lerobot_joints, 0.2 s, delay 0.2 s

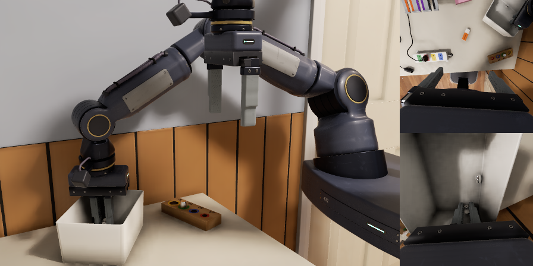R joints -5 66 -11 55 -19 63 120, 630 -218 17, -5 -11 -99, 94 -35 0, 13. L joints -40 33 -7 81 -13 78 38, 446 -1 274, 0 0 -100, 0 -100 0, 110. Torso joints 528. Camera 699 530 374, -35 -91 -23, -93 36 0
{"right_j1.pos": -4.9, "right_j2.pos": 66.3, "right_j3.pos": -10.8, "right_j4.pos": 54.7, "right_j5.pos": -18.6, "right_j6.pos": 63.5, "right_j7.pos": 120.1, "right_grip.pos": 12, "left_j1.pos": -40.1, "left_j2.pos": 33.3, "left_j3.pos": -7.2, "left_j4.pos": 81.0, "left_j5.pos": -13.0, "left_j6.pos": 77.6, "left_j7.pos": 37.7, "left_grip.pos": 100, "t1.pos": 528.2}

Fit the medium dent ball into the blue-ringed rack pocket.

{"right_j1.pos": -6.5, "right_j2.pos": 61.4, "right_j3.pos": -10.5, "right_j4.pos": 58.4, "right_j5.pos": -17.8, "right_j6.pos": 63.7, "right_j7.pos": 120.8, "right_grip.pos": 0, "left_j1.pos": -40.1, "left_j2.pos": 33.2, "left_j3.pos": -7.2, "left_j4.pos": 81.0, "left_j5.pos": -13.0, "left_j6.pos": 77.6, "left_j7.pos": 37.7, "left_grip.pos": 100, "t1.pos": 528.3}
